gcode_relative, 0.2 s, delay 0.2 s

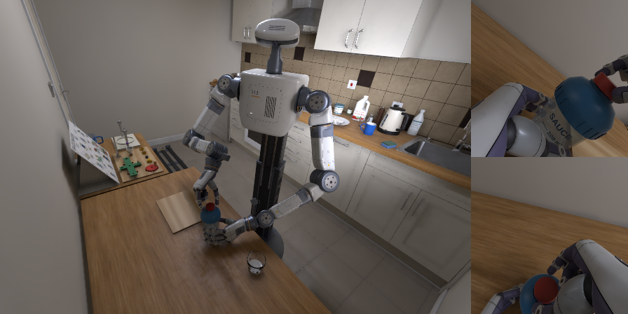R 524 -21 1025, 19 47 -86, 91 -42 -4, 29, tips 15 16 124, 15 77 125, 6 44 72, -10 40 64, -21 39 57. L 521 -9 917, 8 -97 -24, -100 -8 0, 60, tips 18 -13 128, 26 -88 129, 1 -88 132, -12 -104 121, -28 -102 103. Camera 1038 363 1620, -76 -41 -50, -50 86 5

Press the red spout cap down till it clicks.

T1 G91 G1 X12.1 Y-6.7 Z3.1 A0.0 B0.0 C0.0 S28.8
T1 M100 (ring) 0.0 0.0 1.0
T1 M100 (little) -0.2 -0.2 0.9
T2 G91 G1 X0.0 Y0.0 Z0.0 A0.0 B0.0 C0.0 S45.5
